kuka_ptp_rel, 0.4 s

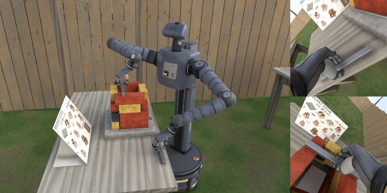R joints 117 37 -103 125 79 -101 122, 459 -153 313, 0 1 -100, 79 -61 -1, 14, tips 16 31 124, 21 60 125, 4 60 125, -13 60 121, -28 55 109. L joints 62 62 -91 101 68 -31 5, 516 250 30, 0 0 -100, -77 64 0, 28, tips 16 -23 124, 21 -66 126, 4 -66 125, -12 -66 122, -27 -68 109. Torso joints 648. Base. Camera 1464 1002 951, -66 -62 -43, -68 73 0

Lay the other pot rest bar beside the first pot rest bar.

R: GRIP(0.0)
R: SET_thumb({thumb_x -1.4, thumb_y -0.5, thumb_z 0.4})
R: SET_middle({middle_x 1.1, middle_y -1.5, middle_z -1.0})
L: PTP_REL {A1 -1.05, A2 -0.70, A3 -0.21, A4 -1.16, A5 -0.66, A6 1.13, A7 -0.03}
L: GRIP(15.0)
L: SET_thumb({thumb_x -0.4, thumb_y -4.4, thumb_z 0.1})
L: SET_index({index_x 0.0, index_y 5.1, index_z -0.3})
L: SET_middle({middle_x 0.0, middle_y 2.9, middle_z 0.1})
L: SET_ring({ring_x 0.0, ring_y 6.1, ring_z 0.1})
L: SET_little({little_x 0.0, little_y 6.2, little_z 0.0})
